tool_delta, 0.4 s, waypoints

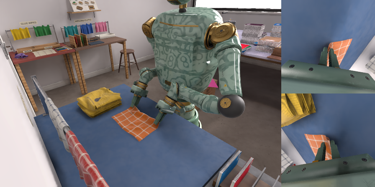R -68 591 877, -41 81 -41, 63 58 51, 17. L 65 593 710, -52 81 -28, -64 -58 -51, 8. Base. Camera 1376, -2 50 87, 100 4 0

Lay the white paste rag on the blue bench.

R499506492500500500505 L500494492500500500514 B500500500
